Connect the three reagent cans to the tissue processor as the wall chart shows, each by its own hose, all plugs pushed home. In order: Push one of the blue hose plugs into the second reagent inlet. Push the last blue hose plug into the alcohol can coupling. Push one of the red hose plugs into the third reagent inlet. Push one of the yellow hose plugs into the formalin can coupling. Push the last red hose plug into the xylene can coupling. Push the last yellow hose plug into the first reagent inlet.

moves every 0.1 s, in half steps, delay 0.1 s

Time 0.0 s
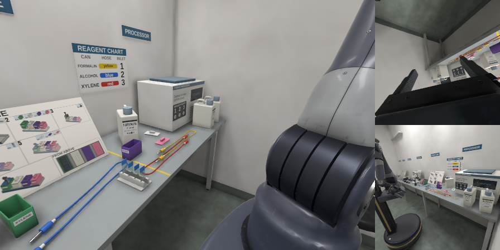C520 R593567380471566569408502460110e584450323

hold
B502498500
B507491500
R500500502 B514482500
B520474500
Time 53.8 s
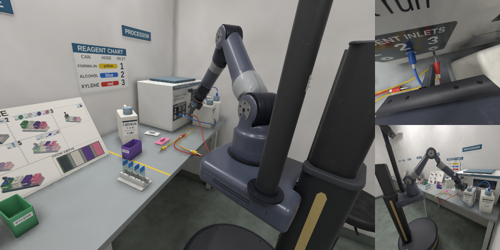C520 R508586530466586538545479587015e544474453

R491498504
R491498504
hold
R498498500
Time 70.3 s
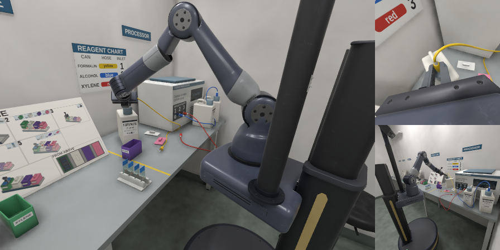C520 R426557467480552583597499525015e500471403

R507498498497500497500
R507494498
hold
hold
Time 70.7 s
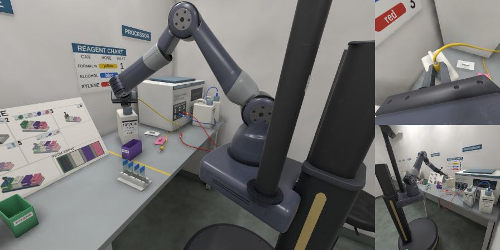C520 R426557467480553582597498525015e501471402

hold
R507494498500502500517
hold
hold
hold
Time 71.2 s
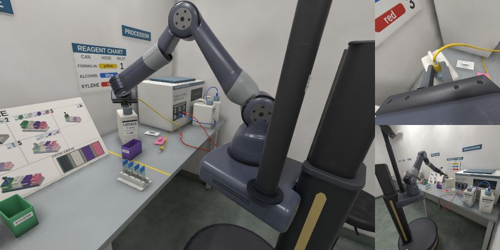C520 R427556467480553582597498524029e501470402

hold
hold
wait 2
R508488485
R512476468500498500500
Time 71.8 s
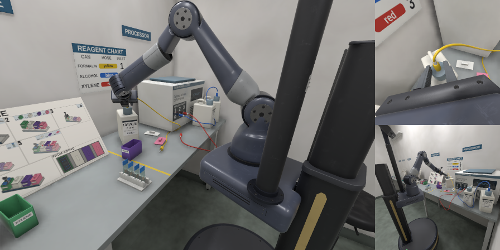C520 R427556466481554582597498524032e501470402

R517470457499496496500
R522472458500494492500
R526480469501486486500
R528492486501480478500
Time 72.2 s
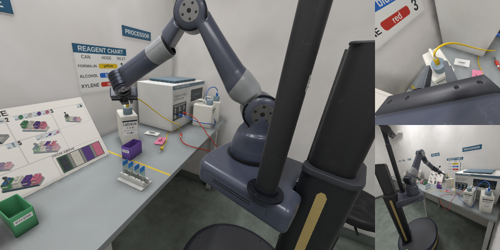C520 R430550457479554581596494528032e507464397

R529502499502478474500
R530508505502476474500
R529510507500474473500
R529512507502474474500
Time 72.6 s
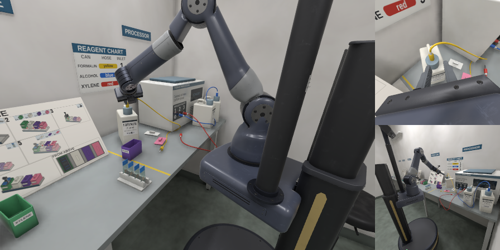C520 R436551457476558578586476544032e512460398

R529514509502474474500
R529514509503476472500
R529514509503476472500
R528516511502474474500
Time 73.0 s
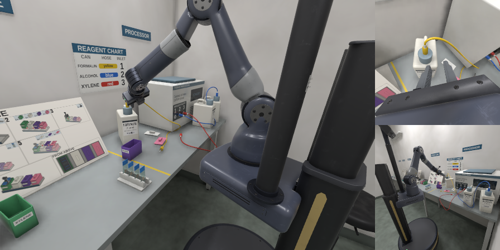C520 R442554458474562574569458559032e515458400

R530518511502474474500
R530518511504474474500
R530518511504474474500
R530520511502476474500
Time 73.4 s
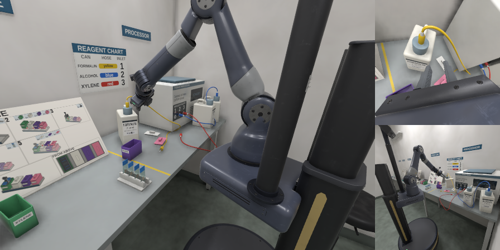C520 R447558460473566570549447569032e517457402

R532520514503476472500
R532520514504474474500
R532520514504474474500
R530520511504474474500
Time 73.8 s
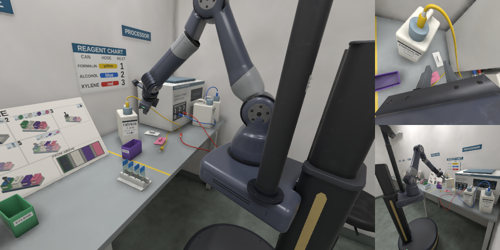C520 R455563463474571566519437575032e520457405

R530520511504474474500
R532520512504474474500
R532520514504476474500
R532520514502476474500
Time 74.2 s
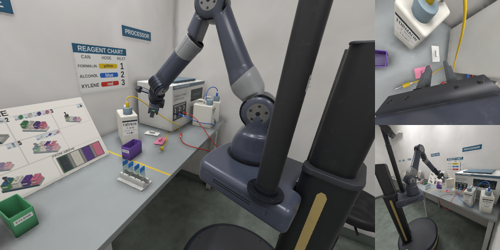C520 R461568466475574562491434575032e521457408

R534520514502474474500
R534520514504474474500
R534522514504474474500
R532522512504474474500
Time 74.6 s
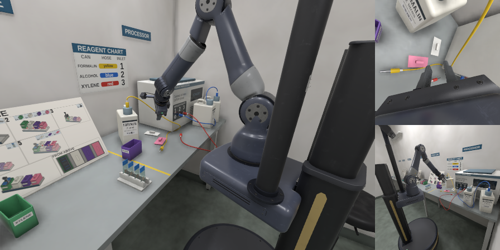C520 R468573469479578559464437569032e521457411

R534520512504472474500
R534520514502472474500
R534520514502474474500
R534522514504474474500
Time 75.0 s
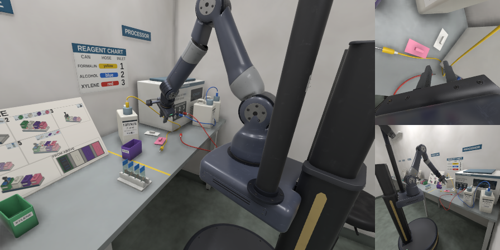C520 R475577472482581556439446558032e522458415

R534522514504474474500
R536520515502474474500
R534518514502474476500
R534518514502472474500
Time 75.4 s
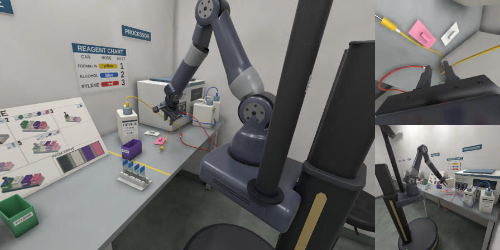C520 R482582474487583555419459543032e522460419

R534520514502472474500
R534518514504474474500
R536518515504474474500
R534518514502474474500
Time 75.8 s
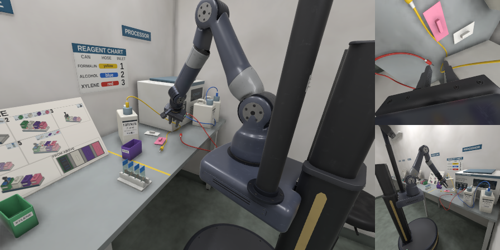C520 R489586478492584554406476524032e521462423

R531520516502476476500
R531522518502476476500
R526524521501480480500
R519528523500484484500
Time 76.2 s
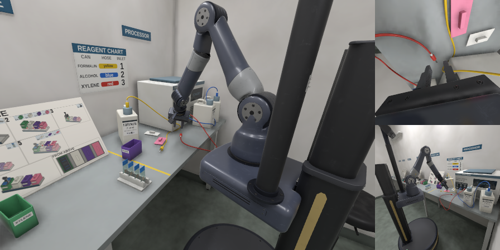C520 R496591481498585553400495505032e521465427

R511528521500490490500
R504522515
R502512507
hold
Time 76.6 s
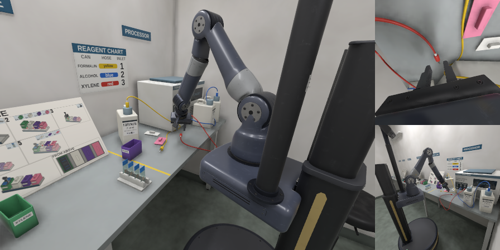C520 R498597485500585553400501499032e519469432

hold
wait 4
R500498498
hold
R500500500
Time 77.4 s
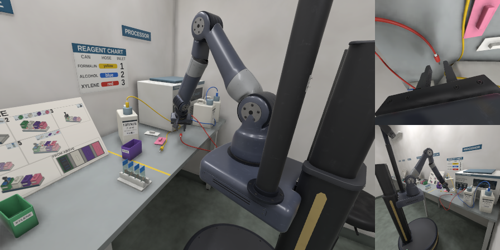C520 R497597485500585553400501499032e519469432

hold
hold
R502510507500500500493
R504524515
R505536522500502502500
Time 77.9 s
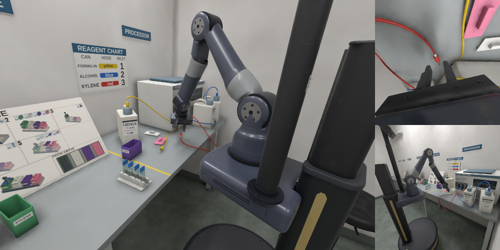C520 R497599486500585553400501499025e518471434

R505540524
R503538523
R504532519
R501522515
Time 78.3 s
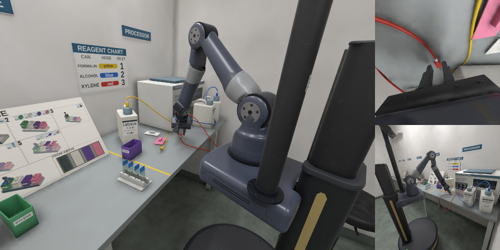C520 R498607491500585553400500500025e515478440

R502516509
R501506504
hold
R502502500500500500475
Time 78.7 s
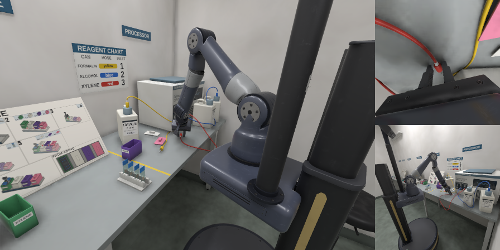C520 R498610493500585553400500500025e515480442

hold
hold
hold
R498500501
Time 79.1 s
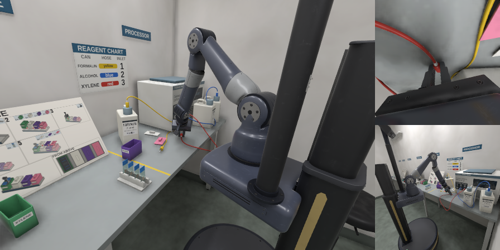C520 R498610493500585553400500500015e515480442

R498498501
R500492500
R502484499
R502476499
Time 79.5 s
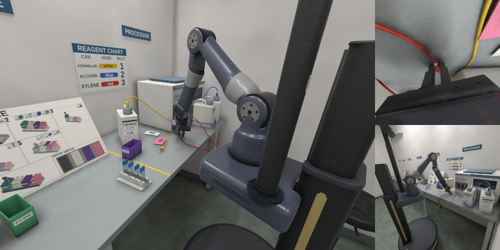C520 R498609493500585553400500500015e516479441

R500468500
R500472500
hold
hold
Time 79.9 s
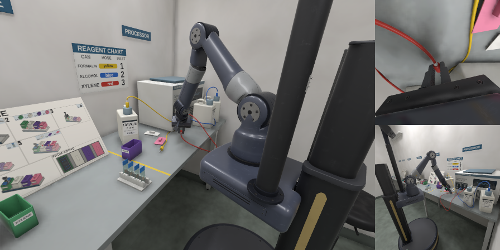C520 R498603493500585553400500500015e517475439

hold
R504480501500502500500
R506460501500504502500
R512446501496510507500
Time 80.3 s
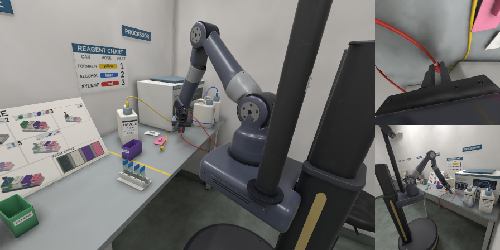C520 R498601493500585553400500501015e519472437

R518444502493518511500
R521444507490524514500
R522450510490528516500
R523452514489532518500
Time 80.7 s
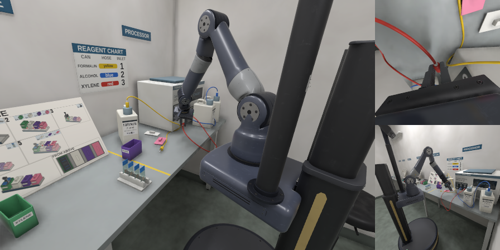C520 R502589494500588548402491516015e528464433

R523456514489532520500
R524458518489530520500
R525460523489530520500
R523462524489530522500
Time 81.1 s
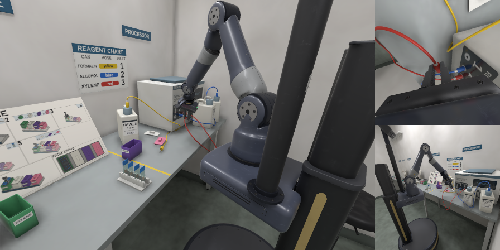C520 R506581497498591542409481536015e534460431

R523464524489528522500
R522464528487528521500
R524462530486528523500
R524466530486526523500
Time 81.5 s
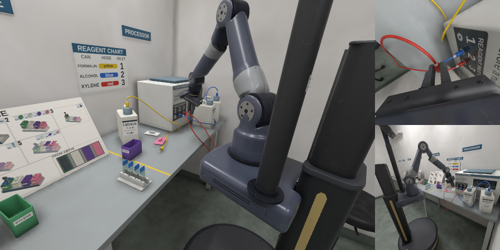C520 R511572503490594534425470560015e543457431

R524468530486526523500
R524468530486526523500
R524468530486524523500
R524468530488524526500
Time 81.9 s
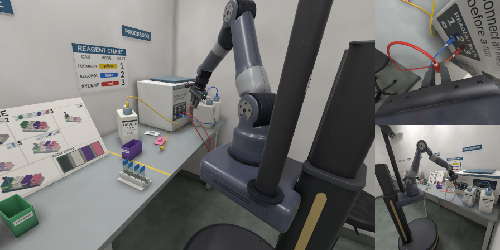C520 R516565510479594527445465576015e549456433

R525468531488524526500
R527468531486524525500
R527468531485524527500
R525468531487522528500
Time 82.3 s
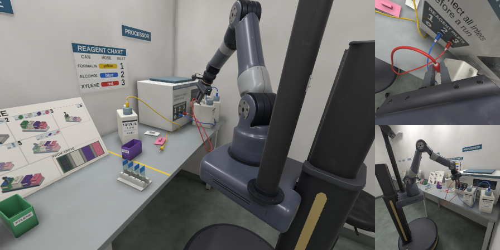C520 R522558517465591523467465588015e555457436

R527466531487522528500
R527464531487522528500
R527464531487522528500
R527468531487522528500
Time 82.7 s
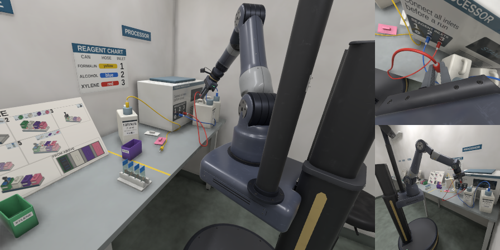C520 R526552523452585522487469594015e560459439

R529470532487522528500
R529472534487522528500
R529474534489522528500
R529478534489520528500
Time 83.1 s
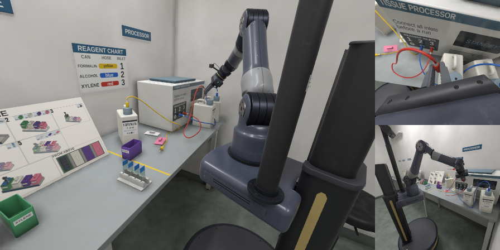C520 R533544532437574524512479597015e567462444

R530482536487520528500
R530488536489522528500
R531494534489522528500
R527504531490518524500
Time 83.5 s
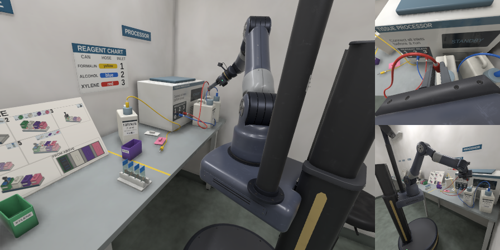C520 R540541540427562529531492595015e573467449

R523512526493514519500
R513518513498508510500
R505522503499504504500
hold
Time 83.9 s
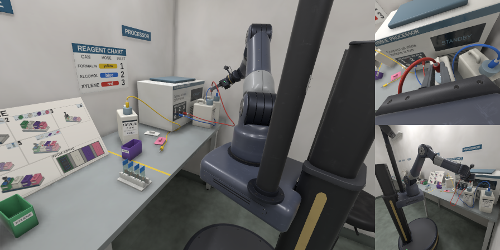C520 R544544545423554533539500592015e576472453

R499504498
hold
hold
hold
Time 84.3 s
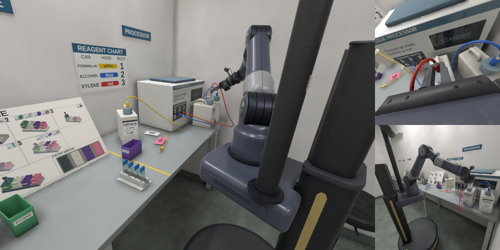C520 R544546545423554533540500592015e576472453

hold
hold
R499498498
hold
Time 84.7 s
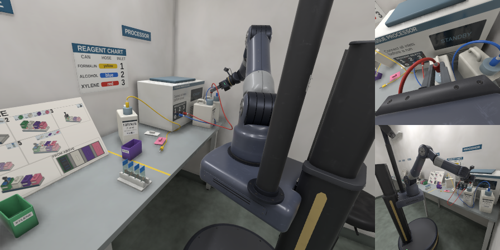C520 R544546545423554533540500592015e576472453

hold
hold
hold
hold
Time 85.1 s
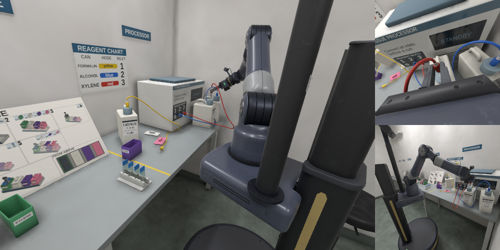C520 R544546545423554533540500592015e576472453

hold
hold
hold
hold
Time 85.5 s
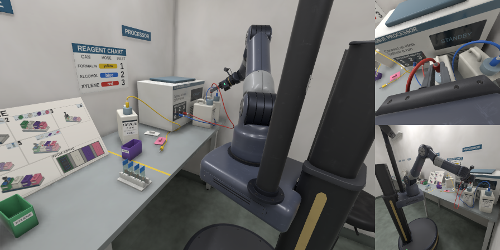C520 R544546545423554533540500592015e576472453

hold
hold
hold
R497504495500500502500
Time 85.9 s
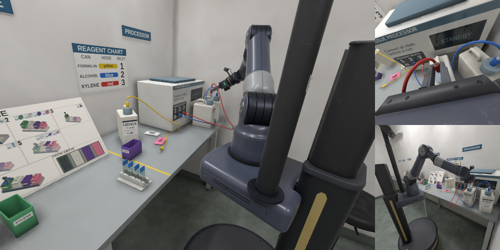C520 R544546545423554533540500592015e576472453

R496510493
R496514493501500502500
R497514495501500502500
R499512498
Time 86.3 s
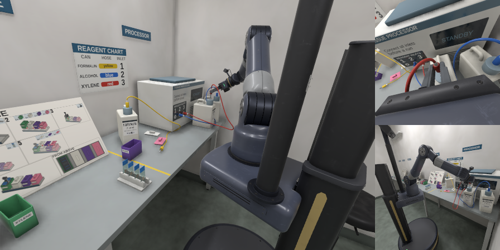C520 R543548544422553533540501592015e576473454

R500510498
R500510498
R500510498
R499506498
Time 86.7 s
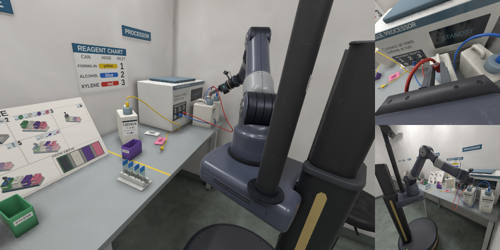C520 R543551544422552534540501592015e576474455

hold
hold
hold
R500508498
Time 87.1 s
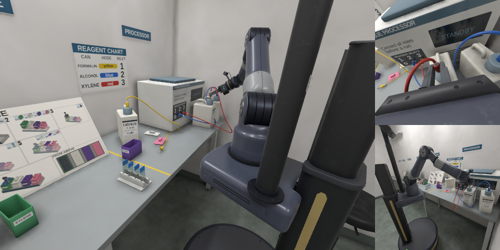C520 R543551544422552534540501592015e576474455

R499518498
R498522500
R496526499
R496524499499500498500
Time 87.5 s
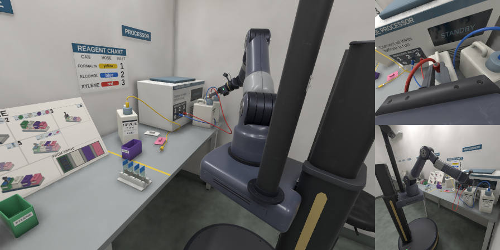C520 R543554544422552534540500592015e576475456

R494528501497500495500
R494536501497500497500
R494534501500500500500
R494530501499500498500
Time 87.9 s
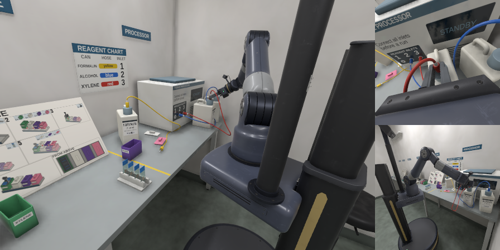C520 R543557544422552534540501592015e576477458

R492532500496500493500
R492534500495500495500
R494532501497500495500
R496518499497500497500
R499506498
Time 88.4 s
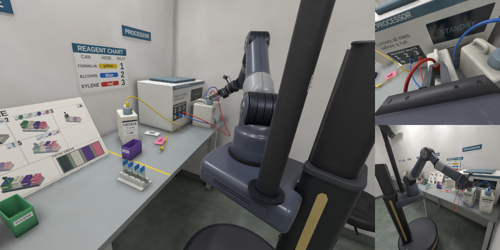C520 R543557544421552534540500592015e576477458

R499498498
R499494498498500500500
hold
hold
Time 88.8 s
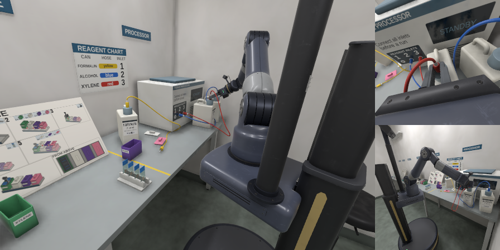C520 R543557544422553534540501592015e576476457

hold
R501494496500500500517
hold
hold
hold
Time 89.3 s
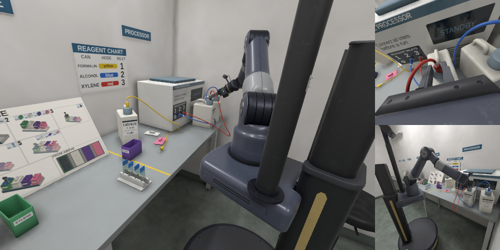C520 R543556543422553534540501592032e576476457

hold
hold
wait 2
R514490493
R532478485
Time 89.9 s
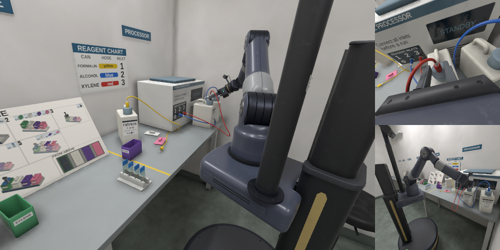C520 R543556543422553533540501592032e577476456

R554462474500498500500
R566454465500496500500
R567454450503492497500
R558460438503486495500
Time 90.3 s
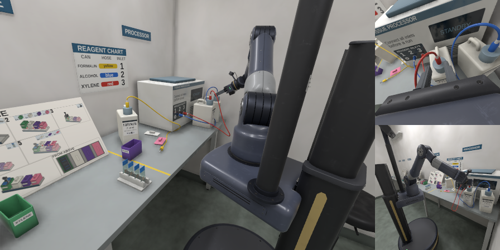C520 R555548537421553532538500592032e582470450

R540472429504480493500
R515486428504474491500
R491498426505468489500
R474508428505464489500
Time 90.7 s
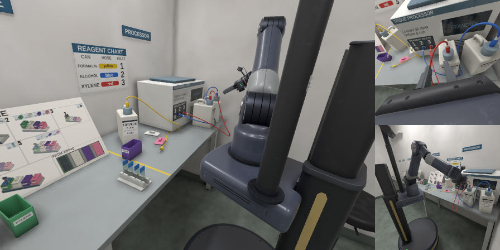C520 R562543522420556521522495597032e584464443

R458514428505464489500
R447518430505464489500
R438522432505464489500
R435526435505466489500
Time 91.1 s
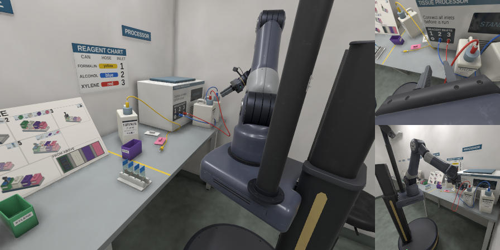C520 R552547507422563502495491599032e578460440

R431530436505466489500
R433532438504466491500
R434534443504464491500
R435536447505464489500
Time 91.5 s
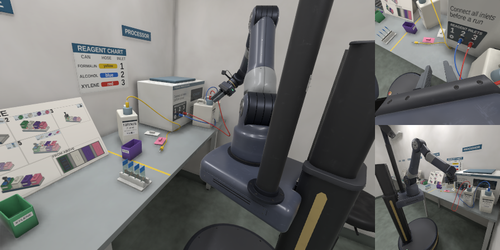C520 R537553493429569485469488594032e569459439

R434540449505466489500
R436540452504466491500
R434542451504466491500
R433542447506466491500
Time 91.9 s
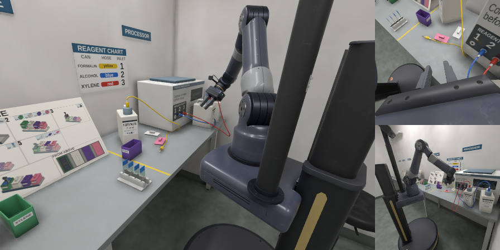C520 R523562483441575470444489582032e559460440

R432542442506466491500
R432542440506466491500
R431544438506466491500
R432542440506468491500
